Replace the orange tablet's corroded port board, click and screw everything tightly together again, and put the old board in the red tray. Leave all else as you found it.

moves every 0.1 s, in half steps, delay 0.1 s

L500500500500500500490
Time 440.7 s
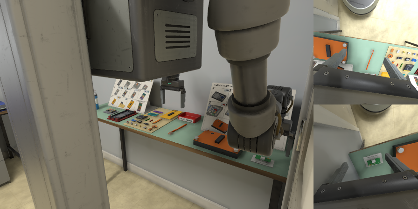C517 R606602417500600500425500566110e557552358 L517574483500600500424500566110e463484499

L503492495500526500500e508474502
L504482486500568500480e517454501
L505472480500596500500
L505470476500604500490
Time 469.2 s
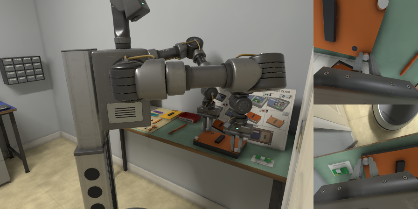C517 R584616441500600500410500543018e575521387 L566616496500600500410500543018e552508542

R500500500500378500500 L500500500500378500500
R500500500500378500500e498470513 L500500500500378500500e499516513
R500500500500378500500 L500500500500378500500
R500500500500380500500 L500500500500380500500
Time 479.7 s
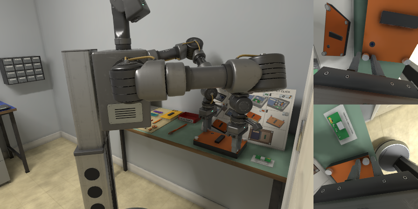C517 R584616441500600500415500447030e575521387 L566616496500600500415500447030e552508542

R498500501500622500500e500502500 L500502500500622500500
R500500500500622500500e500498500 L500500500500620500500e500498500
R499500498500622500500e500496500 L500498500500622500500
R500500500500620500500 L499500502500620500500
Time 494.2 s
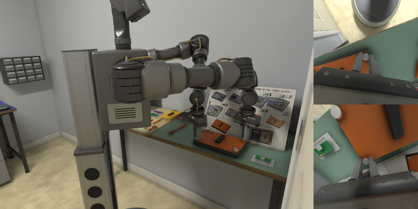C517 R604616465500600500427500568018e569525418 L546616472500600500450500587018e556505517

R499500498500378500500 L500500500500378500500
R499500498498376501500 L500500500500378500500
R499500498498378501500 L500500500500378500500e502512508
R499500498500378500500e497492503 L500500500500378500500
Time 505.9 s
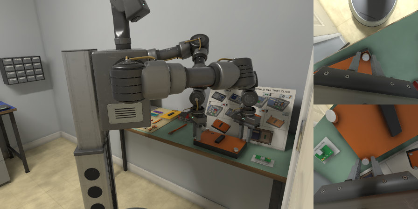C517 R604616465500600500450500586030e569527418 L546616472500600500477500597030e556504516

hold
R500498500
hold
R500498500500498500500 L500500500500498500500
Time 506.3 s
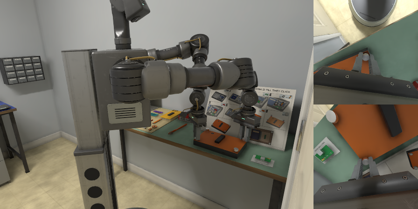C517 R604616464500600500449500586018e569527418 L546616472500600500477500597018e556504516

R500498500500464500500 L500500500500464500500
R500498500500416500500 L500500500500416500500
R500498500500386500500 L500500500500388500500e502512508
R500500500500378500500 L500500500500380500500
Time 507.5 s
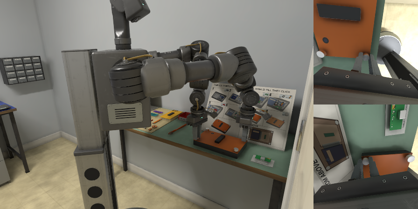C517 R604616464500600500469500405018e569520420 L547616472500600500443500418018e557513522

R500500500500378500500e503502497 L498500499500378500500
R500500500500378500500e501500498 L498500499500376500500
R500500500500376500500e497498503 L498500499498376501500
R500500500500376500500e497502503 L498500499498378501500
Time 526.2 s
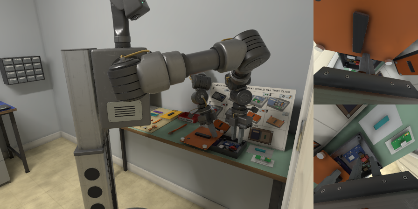C517 R589612456501600500565500424025e571507407 L571616475534590472564500577000e550532553

R494502500500478500500
hold
hold
R500506500
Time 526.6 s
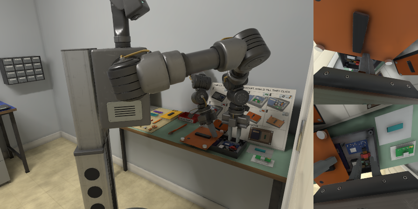C517 R587612456500600500577500437025e571507407 L571616475534590472564500577000e550532553

R500514500
R500526500
R501536502
R502534501
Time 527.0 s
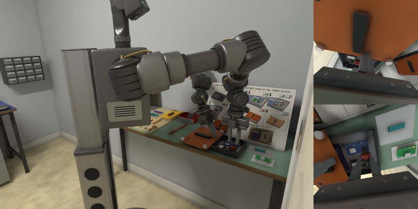C517 R587616456500600500577500436025e572511408 L571616475534590472563500577000e550532553

R502526499
R500516500
R500510500e503516495
hold
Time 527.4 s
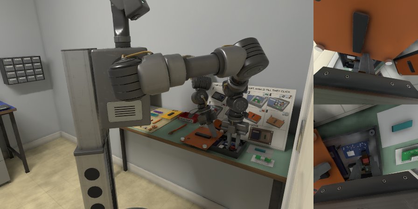C517 R587621456500600500577500436025e572514408 L571616475534590472563500577000e550532553

hold
hold
R500500500500500500475
hold
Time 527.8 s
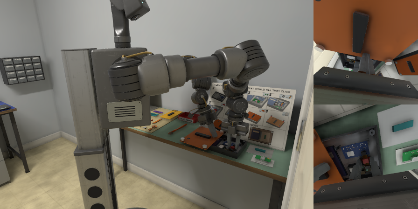C517 R587621456500600500577500436025e572515408 L571616475534590472563500577000e550532553

hold
hold
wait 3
R502496501
R502492501
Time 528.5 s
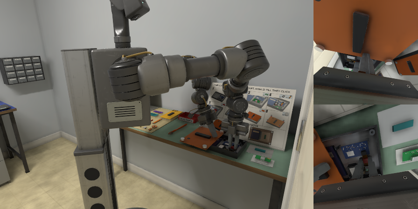C517 R587621456500600500577500436015e572515408 L571616475534590472563500577000e550532553

R500490500
R500490500
R502486499
R502484499
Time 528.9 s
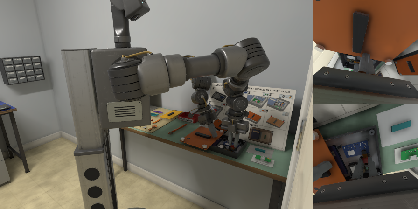C517 R587618456500600500577500436015e572513407 L571616475534590472564500577000e550532553

R500482500
R500486500
hold
R502498499
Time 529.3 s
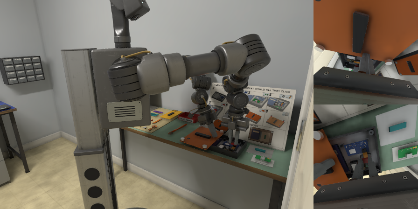C517 R587615456500600500577500436015e572511407 L571616475534590472564500577000e550532553

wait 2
R500498500
R504492501500508500500
R521484500500544500500
R541480499500582500500
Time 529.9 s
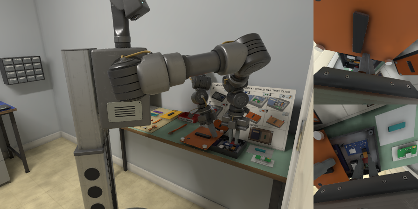C517 R587614456500600500573500432015e572510406 L571616475534590472564500577000e550532553

R551486496501602502500
R551492498500606500500
R549502498498606501500
R549508498498606501500
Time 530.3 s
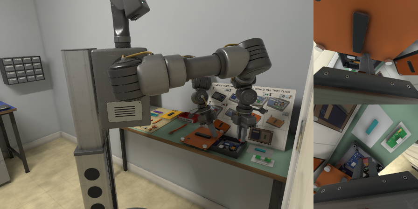C517 R598611455500600500508500400015e573516406 L571616475534590472563500577000e550532553

R549518498500602500500
R543528498499588498500
R527538499499554498500
R511544501499520498500
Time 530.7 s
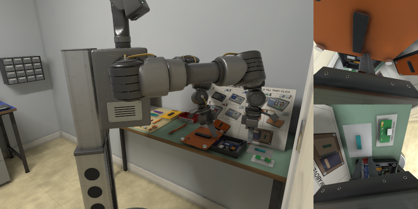C517 R607615455499600500443500418015e572525411 L571616475534590472563500577000e550532553

R502538501
R500528500
R500516500
R500510500500500500510
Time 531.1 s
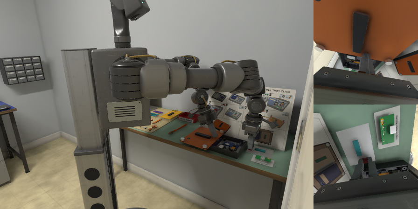C517 R608622455500600500440500420015e571530412 L571616475534590472563500577000e550532553

hold
hold
hold
hold
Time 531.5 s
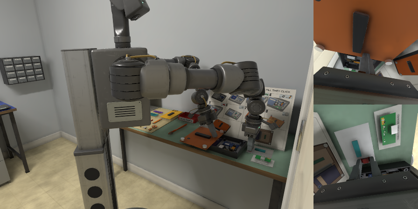C517 R607623455500600500439500420025e571530412 L571616475534590472563500577000e550532553

hold
R502496499
R502492499
R500484500
R500478500e503478497
R500470500e503472495
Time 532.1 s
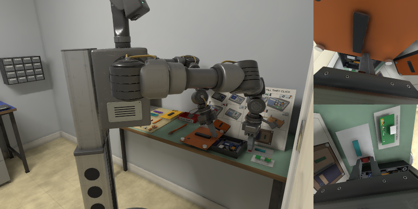C517 R607621455500600500439500420025e572527411 L571616475534590472564500577000e550532553

R496466501500500500513
R476468503
R452472501501504502531
R432482503e510478462
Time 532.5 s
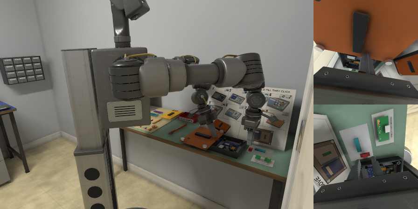C517 R604614455500600500439500421045e573522407 L571616475534590472564500577000e550532553

R424492503500504500513e504478472
R430500503500504500500e503484480
R447502503501504502500
R473502501
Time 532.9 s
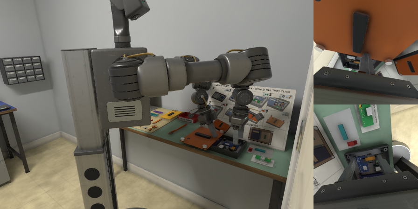C517 R589612456501600500437501423065e574519402 L571616475535590472564500577000e550532553

R492500500
hold
hold
R502508501
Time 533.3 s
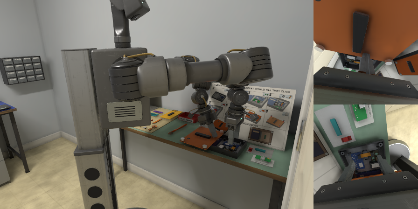C517 R587612456500600500436500423065e574519401 L571616475534590472564500577000e550532553

R501518502
R500532500
R500538500
R502534499
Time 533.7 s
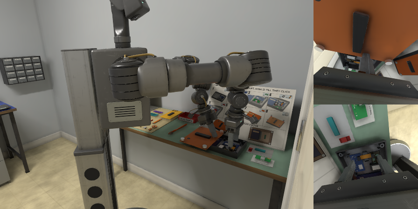C517 R587618456500600500436500423065e574523402 L571616475534590472563500577000e550532553

R502526499
R500516500
R500510500
hold
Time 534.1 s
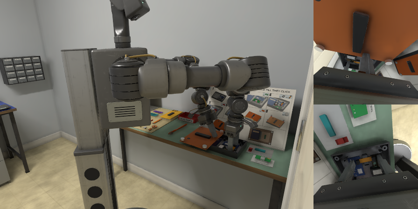C517 R587622456500600500436500423065e574526403 L571616475534590472564500577000e550532553

hold
R502500501500500500460
R502500501498500501460
R500500500498500501460
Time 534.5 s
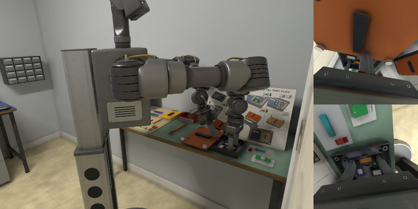C517 R587622456500600500436500423055e573526403 L571616475534590472564500577000e550532553

R500500500500500500490
R500500500500500500490
R502498499500500500490
R502496499
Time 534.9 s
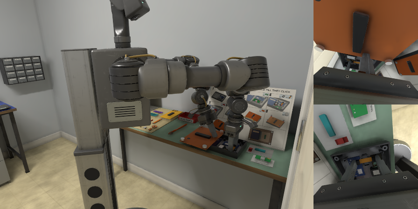C517 R587621456500600500436500423055e573525403 L571616475534590472564500577000e550532553

R502494501
R501490502
R500486500
R500484500
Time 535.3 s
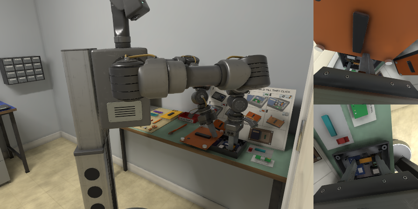C517 R587619456500600500436500423055e574524403 L571616475534590472564500577000e550532553

R500480500
R500480500
R502488499
hold
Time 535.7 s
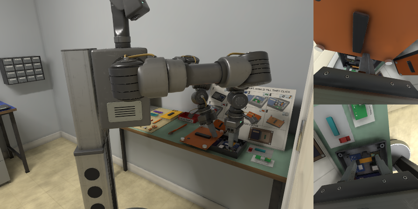C517 R587615456500600500436500423055e574522402 L571616475534590472564500577000e550532553

hold
hold
R500496500 L498502501
R503492497 L498492501
R512482482 L500474500
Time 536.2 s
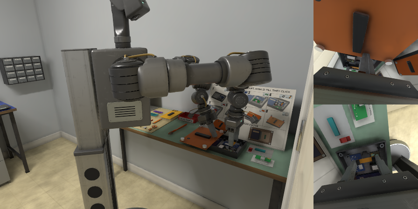C517 R587615456500600500436500423055e574521402 L571616475534590472563500577000e550531553

R522478462 L497460503502506501510
R530486446500498500500 L476468524515528500507e496456509
R534502438 L453486547529554498510e496456516
R531514447500498500500 L438494568537576498500e488456524
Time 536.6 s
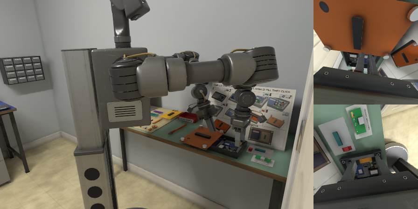C517 R593612445500600500437500422055e575518393 L566610480529593475578492562007e549523555

R522526462 L430496581540588501508e486458525
R511538480 L422494585539596505500e483460528
R503546495 L422494583536598508505e482466530
R500540500 L424494582532598510500e481472528
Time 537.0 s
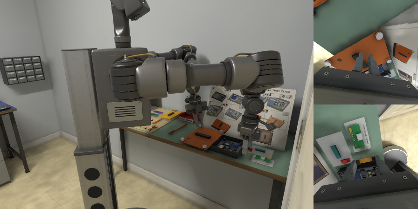C517 R596620440499600499437499422055e575523391 L551608497514598487599485496020e545515561

R500528500 L429494579527594513503e481478526
R500516500 L438494568521580515500e483484521
R498508501500500500510 L453496553516562512500e488486518
R500502500 L473498529509536508500e495492510
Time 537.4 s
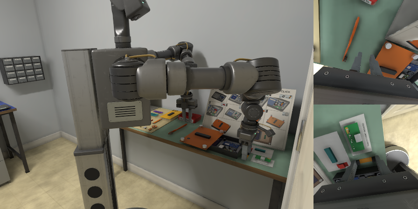C517 R596624440500600499437499422057e575526391 L538607511501600498581498441023e542511566

hold
L498500501
hold
hold
